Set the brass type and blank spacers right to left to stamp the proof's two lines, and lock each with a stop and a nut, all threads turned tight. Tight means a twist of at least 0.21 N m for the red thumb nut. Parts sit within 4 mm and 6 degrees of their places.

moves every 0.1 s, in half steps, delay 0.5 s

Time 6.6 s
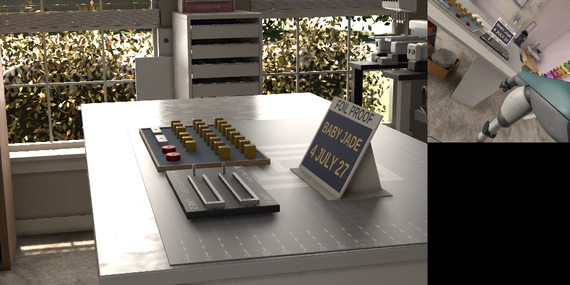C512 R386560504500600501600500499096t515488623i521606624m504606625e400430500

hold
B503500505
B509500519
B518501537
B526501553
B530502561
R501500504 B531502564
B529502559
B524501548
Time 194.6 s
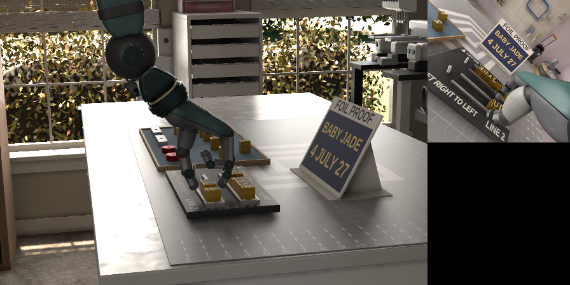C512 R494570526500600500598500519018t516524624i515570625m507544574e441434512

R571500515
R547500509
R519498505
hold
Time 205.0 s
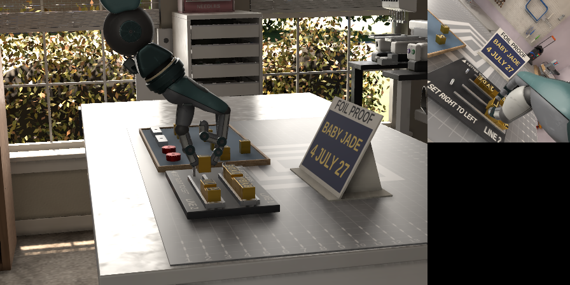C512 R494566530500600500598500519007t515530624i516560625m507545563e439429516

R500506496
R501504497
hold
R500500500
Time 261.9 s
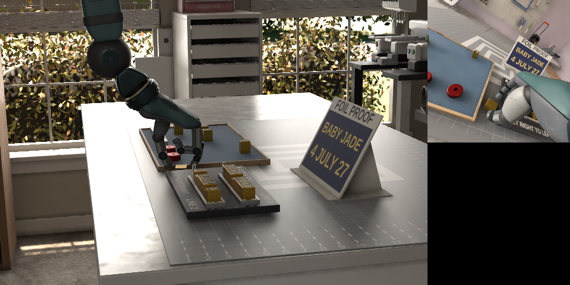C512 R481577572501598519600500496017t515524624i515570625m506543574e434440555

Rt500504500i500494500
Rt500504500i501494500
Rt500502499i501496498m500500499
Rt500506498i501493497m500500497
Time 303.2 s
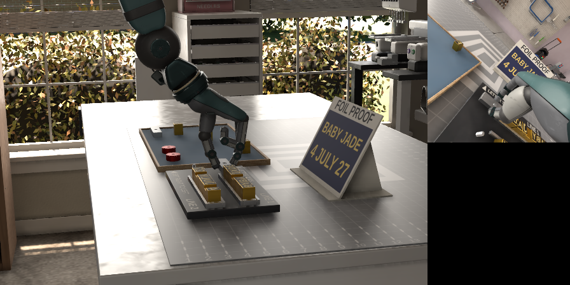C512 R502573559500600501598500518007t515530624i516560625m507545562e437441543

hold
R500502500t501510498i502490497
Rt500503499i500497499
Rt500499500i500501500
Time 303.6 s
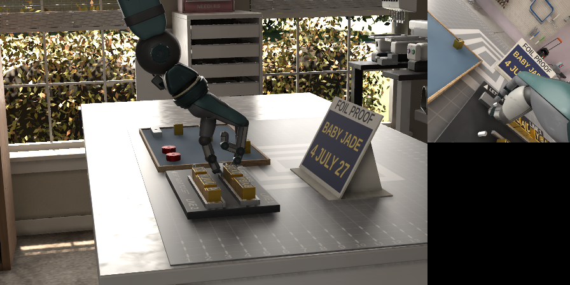C512 R502575559500600501598500518007t515530624i516560625m507545562e437443543

R500498500t500497500i499503500
R500486500t500495500i500505500
R497472499t500493500i500509500m500499505
R488454498t500497500i500506500m500500505
R474444495m500500507
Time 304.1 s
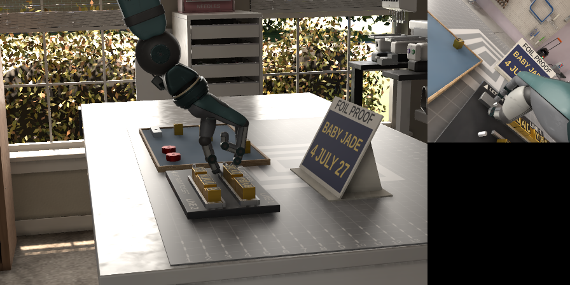C512 R502575559500600501598500518010t515529624i515561626m507545562e437443543

R445458492m500500506
R422480488498498501500m500500504
R420494489
R435498489m499500502
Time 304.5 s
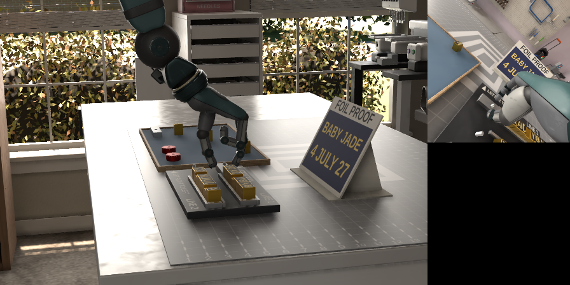C512 R500568558500600501598499518019t515523624i515569626m507545567e436437542

R465500494
R488500498
Rm500499501
hold
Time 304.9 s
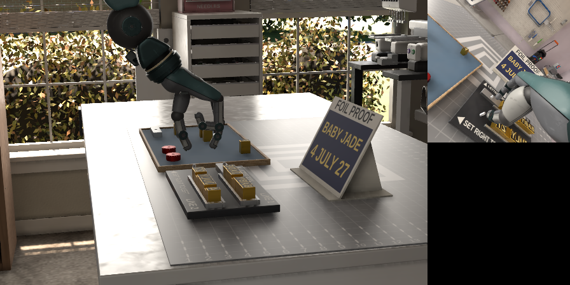C512 R485563556501600500598499519018t515524624i515569626m507545572e434427542

Rm500499501
Rm500500501 B505500500
B514500500
B524500500
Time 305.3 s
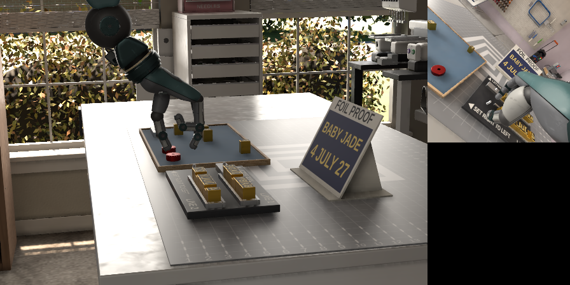C512 R482563555500600500598500519018t515524624i515569626m506544573e433425542

B533500500
B542500500
B550500500
B557500501
B562500501
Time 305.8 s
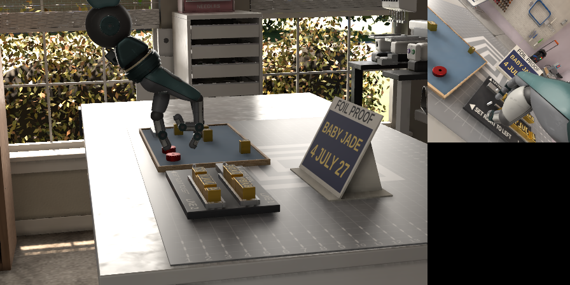C512 R482563559500600500598500519018t515524624i515569626m506544574e432425547

B566500501
B568500500
B570500500
B569500500
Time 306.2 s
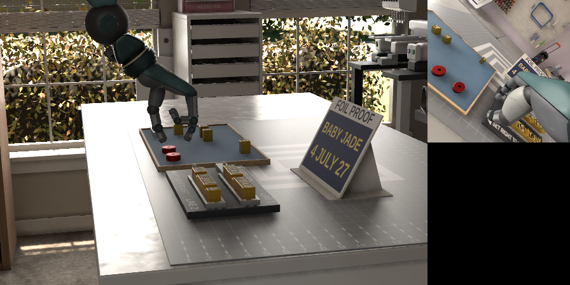C512 R477563581500600500598500519018t515524624i515569626m506544574e428425568

B567500500
B564500500
B559500500
B553500501
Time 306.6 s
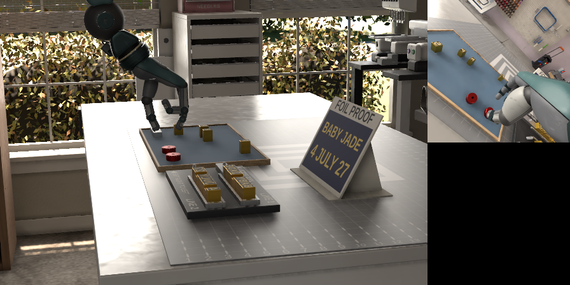C512 R472563610500600500598500519018t515524624i515569626m506544574e423425596

B546500501
B538500500
B529500500
B519500500
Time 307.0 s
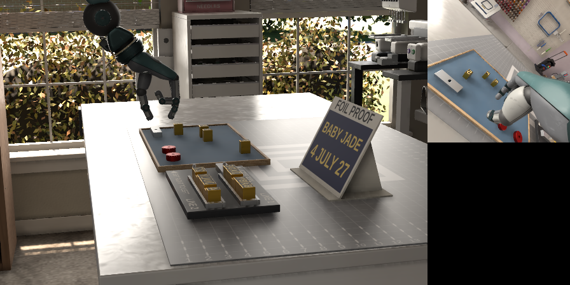C512 R467563634500600500598500519018t515524624i515569626m506544574e417425623

B510500500
hold
hold
hold
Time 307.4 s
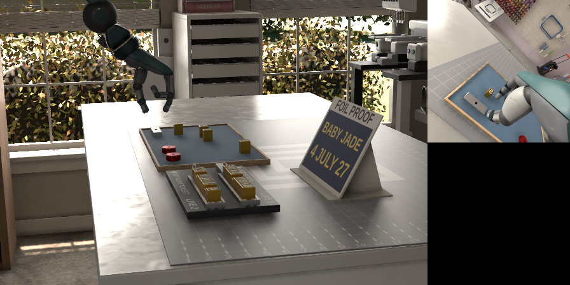C512 R463563654500600500598500519018t515524624i515569626m506544574e414425640

hold
R501520502
R502540499
R504552499
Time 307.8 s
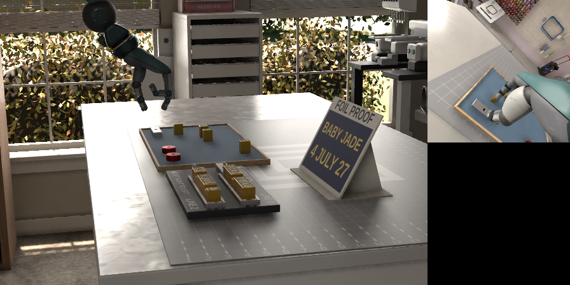C512 R463563656500600500598500519018t515524624i515569626m506544574e413425643

R502552499i500499500
R500540500t500504499i500495499m500500499
R500524500t500504500i500495500m501500500
R500512500t500504500i500495500m500500501
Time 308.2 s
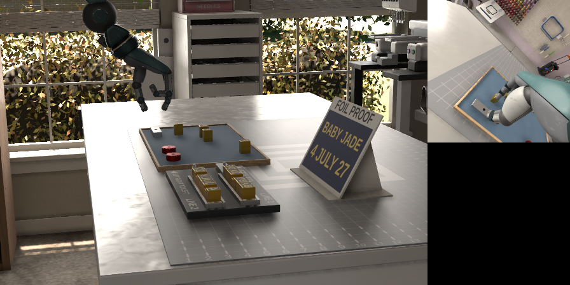C512 R463566656500600500598500519018t515524624i515569626m506544574e415429643

R500506500i500496500m500500501
Rt500503500i500495500
Rt500503500i500495500
Rt500504500i500495500
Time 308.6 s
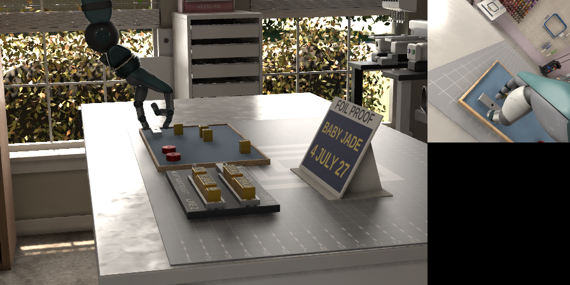C512 R463576656500600500598500519014t515526624i515566625m506543574e417437643

Rt500502500i500497499m500500499
Rt500507498i501493497m500500497
Rt501512496i502488495
R500498500t501513496m500500497
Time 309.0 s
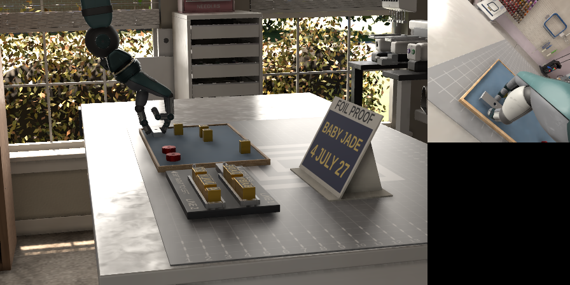C512 R463577656500600500598500519009t515529624i515562626m506543575e417438643

R500488500i502488496m500500497
R500472500m500500497
R503454501m500500497
R507444501m500500497
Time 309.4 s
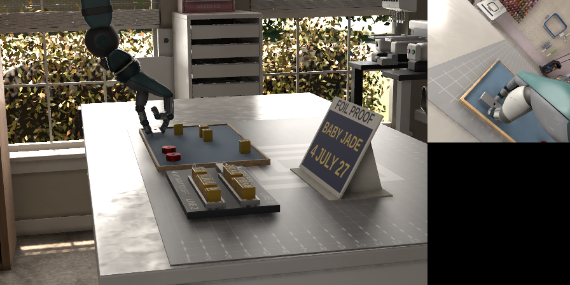C512 R463577656500600500598500519007t515530624i516560625m506544572e417438643

R519450505
R530464510m500500497
R525480507
Rm500500497
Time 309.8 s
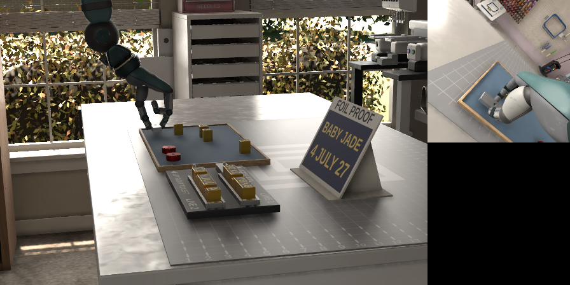C512 R464570656500600500598500519007t515530624i516560625m507544568e416433643

hold
hold
Rm500501499 B498500500
B491500500
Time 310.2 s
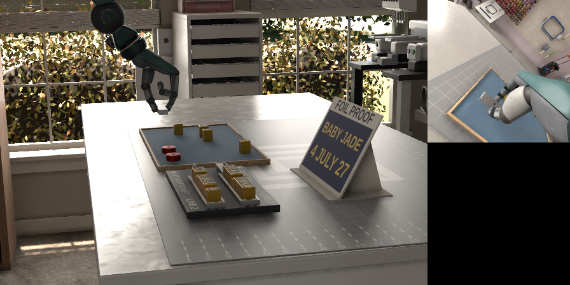C512 R468563658500600500598500519007t515530624i516560625m507544566e414427643

B482500500
B472500500
R500498496500500500500 B463500500
B454500500
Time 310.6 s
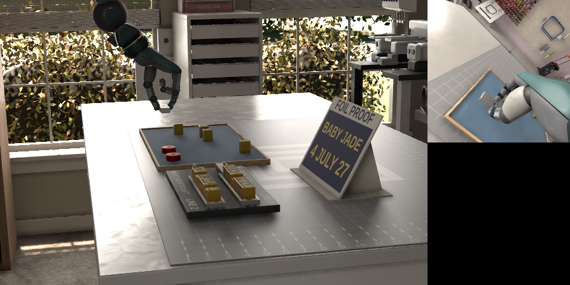C512 R468563657500600500598500519007t515530624i516560625m507544564e414427643

R500500500 B447500500
B441500499
B437500499
B433500499
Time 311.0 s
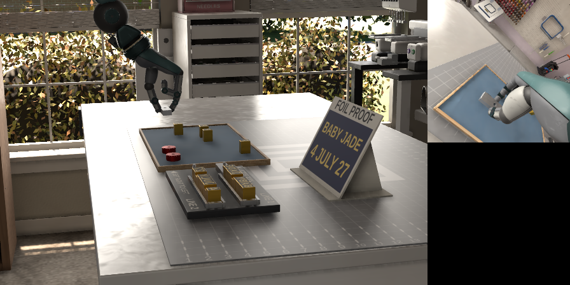C512 R470563647500600500598500519007t515530624i516560625m507545563e416427632

B431500500
B430500500
B431500500
B434500500
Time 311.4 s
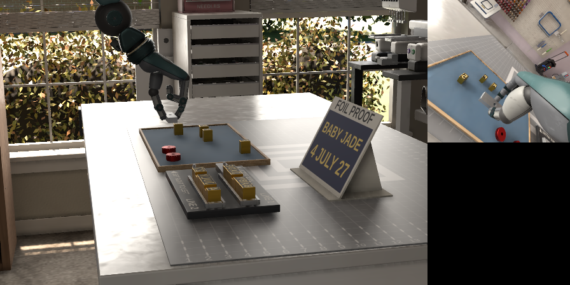C512 R475564622500600500598500519007t515530624i516560625m507545563e421427607

B437500500
B442500499
B448500499
B456500500
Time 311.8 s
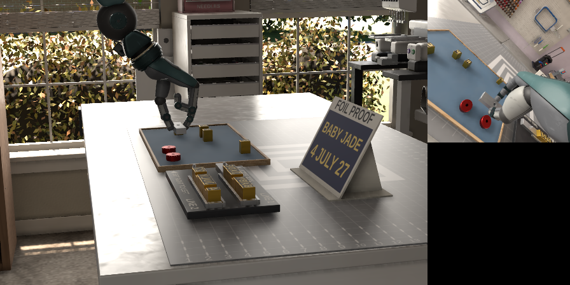C512 R481563593500600500598500519007t515530624i516560625m507545563e427427578

B464500500
B472500500
B482500500
B492500500
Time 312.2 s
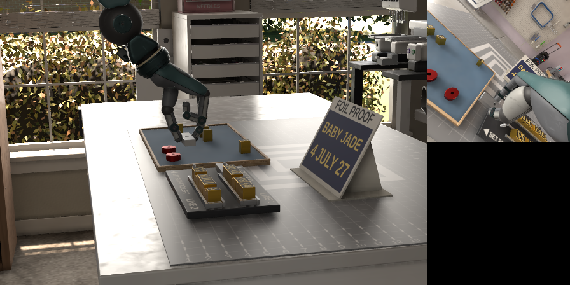C512 R486563565500600500598500519007t515530624i516560625m507545563e432427553

hold
hold
R499504503t502513497i502489497
R501510502502502499500
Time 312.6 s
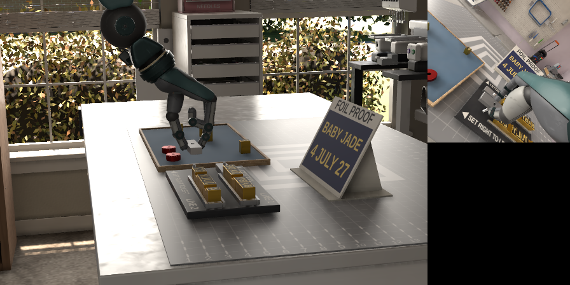C512 R488563555500600500598500519007t515530624i516560625m507545563e434427541

R500518504503502501500
R499522507
R500520504
R501510502i501487495
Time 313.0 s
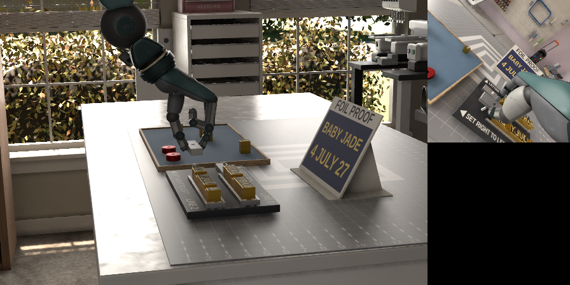C512 R488564555500600500598500519007t515530624i516560625m507545563e434427541

R499506498
R500504496
R501504497
R500506500
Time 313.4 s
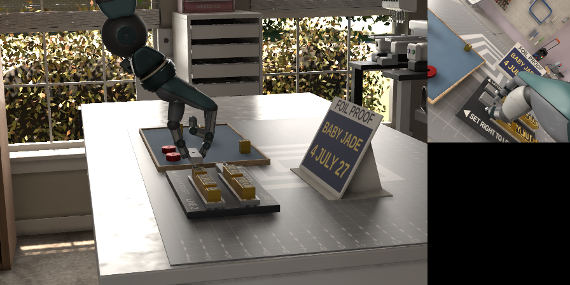C512 R488568557499600501598500518007t516531624i516561626m507545563e435431541

R500508500
R500510500
R500512500
R500514500
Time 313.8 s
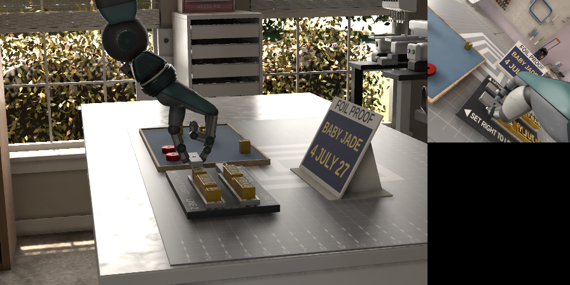C512 R489569556499600501598500518007t516531624i516560625m507545563e435432541

R500512500
R500510500
R500508500
R500508500
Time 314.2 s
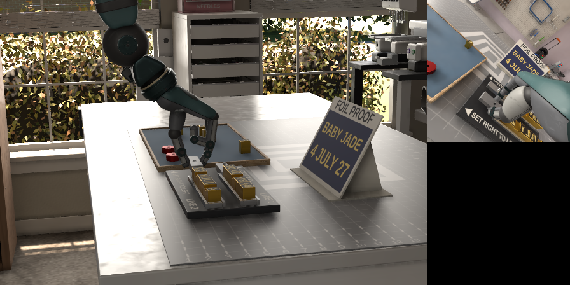C512 R489572556499600501598500518007t516531624i516560625m507545563e436435541

hold
hold
hold
hold
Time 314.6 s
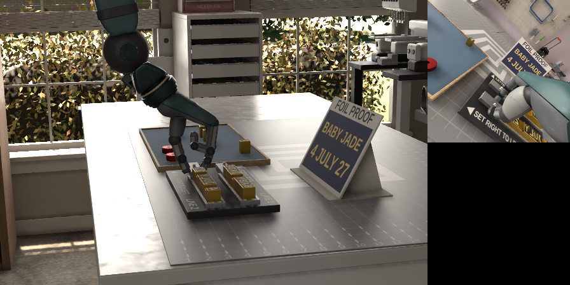C512 R489575556499600501598500518007t516530624i516560625m507545563e436437542

R500502500t500510497i501491497
Rt500503499i500497499
Rt500499500i500501500
R499496498t500497500i500503500
R499486498t500495500i500505500
R498476501t500494500i500508500m500498503
R496462500t500497500i500506500m500498505
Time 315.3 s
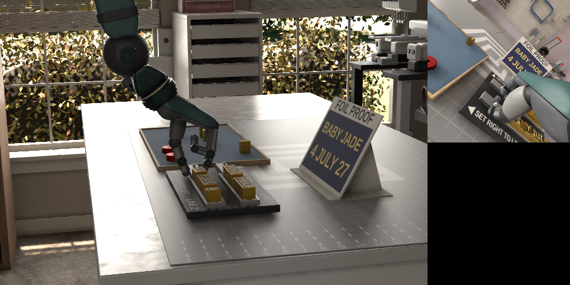C512 R489575556500600501598500518008t516530624i515561625m507545563e437438542

R492452497t500496500i500506500m500499509
R481458490497498499500t500496500i500505500m500500506
R471472488m499501505
R479486491
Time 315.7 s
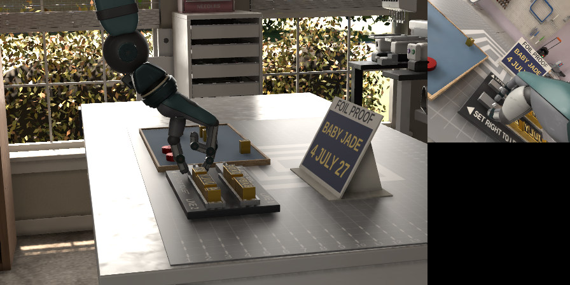C512 R488571556500600501598500518017t515524624i515568625m507544565e436435541

Rm500500502
R500500500
Rm500500501
hold
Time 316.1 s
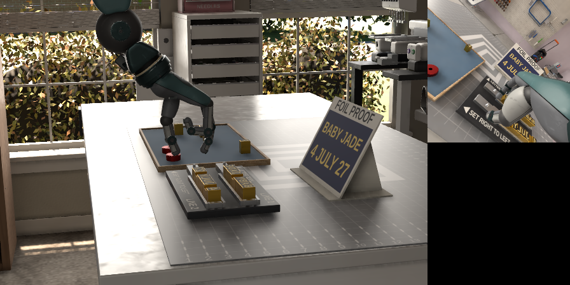C512 R485564554500600500598500519022t515521624i515573625m507543572e434426540

B508500500
B522500500
B538500500
B549500500
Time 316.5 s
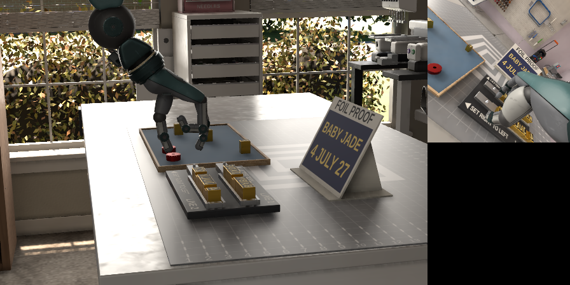C512 R484564554500600500598500519024t515520624i515574625m506543574e434426540

B556500500
B557500500
B553500500
B544500500
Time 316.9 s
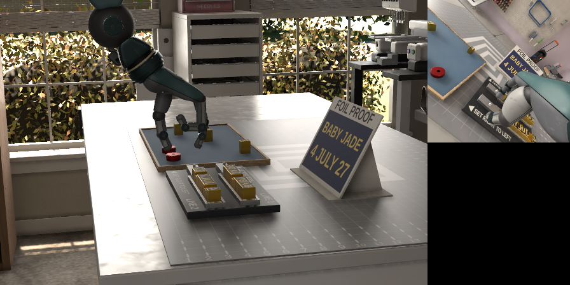C512 R482563565500600500598500519024t515520624i515574625m506543574e432426549

B532500500
B516500500
hold
hold
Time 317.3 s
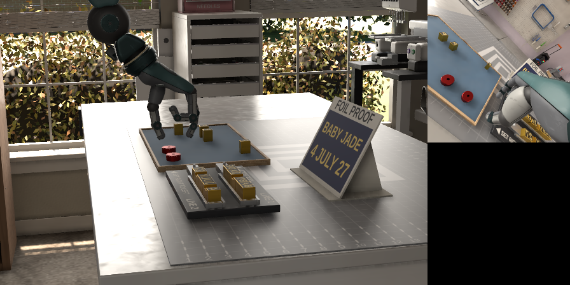C512 R478563586500600500598500519024t515520624i515574625m506543574e428426572

hold
hold
hold
hold
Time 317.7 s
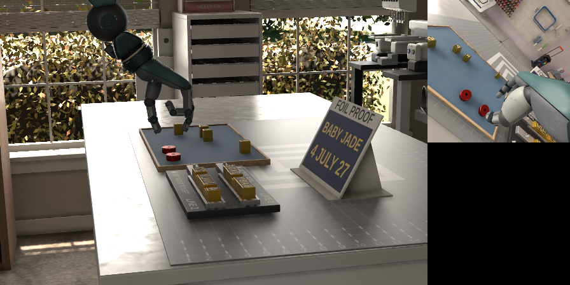C512 R476564594500600500598500519024t515520624i515574625m506543574e426426580

hold
hold
hold
R502518499
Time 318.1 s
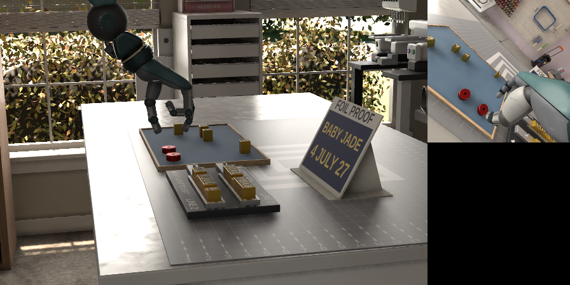C512 R476563594500600500598500519024t515520624i515574625m506543574e426426580

R503538497
R501550497
R502552499
R500540500t500505500i500496500m500500499
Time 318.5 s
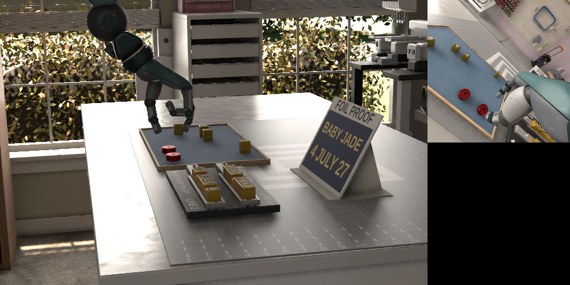C512 R476564594500600500598500519024t515520624i515574625m506543574e426426580

R500524500m500500501
R500512500t500505500i500496500m500500501
Rt500504500i500496500
Rt500504500i500496500
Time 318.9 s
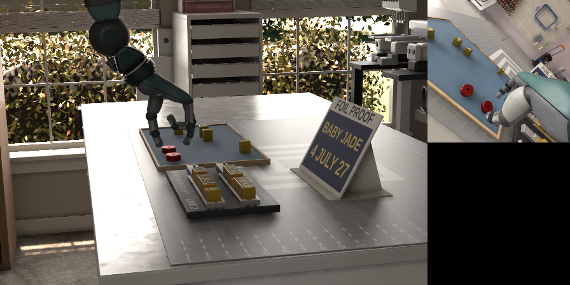C512 R477574593500600500598500519024t515520624i515574625m506543574e428435580

R500500500t500504500i500496500
Rt500504500i500496500
Rt500502499i500497499m500500499
Rt500506498i500494498m500500497
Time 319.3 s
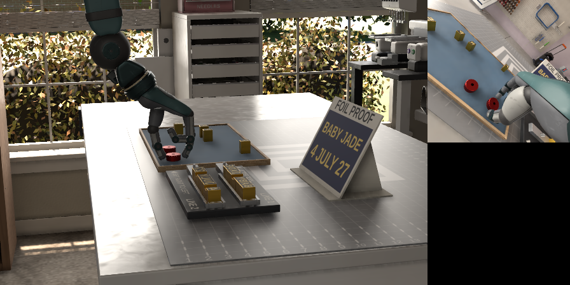C512 R477577593500600500598500519016t515526624i516569625m506543575e429438581

Rt500509498i501491498
R500498500i501492498m500500497
R500486500t501509498i501491498m500500497
R500472500t501510498i501490498m500500497
R504454500m500500497
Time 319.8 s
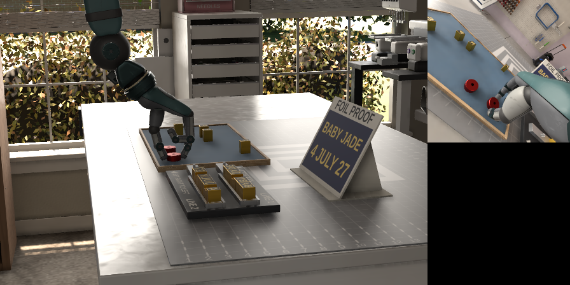C512 R477577593500600500598500519012t515528624i515566625m506543574e429438581

R514442503t501511497m500500497
R543450511i501489497m500500497
R571468517m500500497
R573486516m500500497
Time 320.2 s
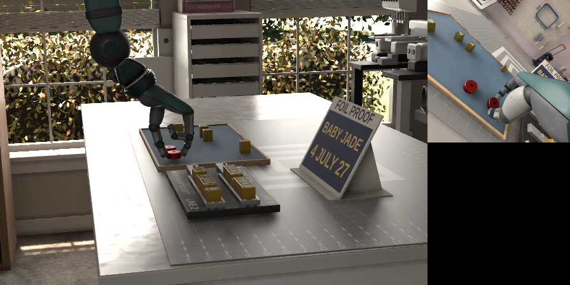C512 R477574593500600500598500519011t515529624i515566625m506544570e429435580

R562496514t501511497
R535498507i502488497m500501498
hold
Rt501512497m500501499
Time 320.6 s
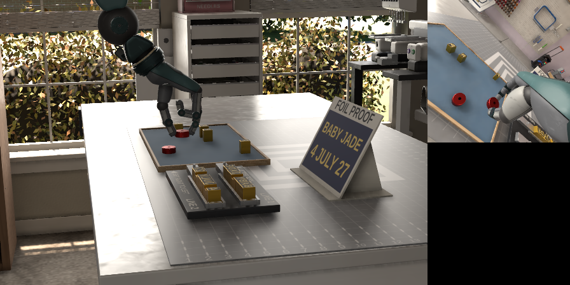C512 R488564596500600500598500519011t515529624i515566625m506544566e427429580

Ri502488496
B499500500
B492500500
B478500500
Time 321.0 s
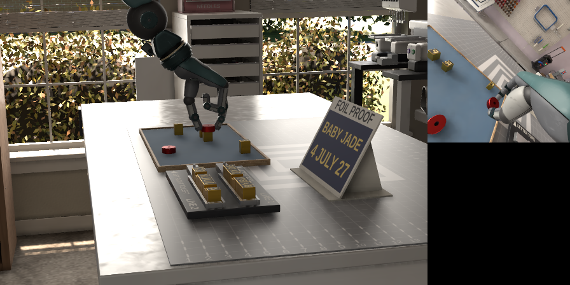C512 R494563597500600500598500519011t515529624i515566625m506544563e428432581

B462500500
B451500500
B445500500
B444500500
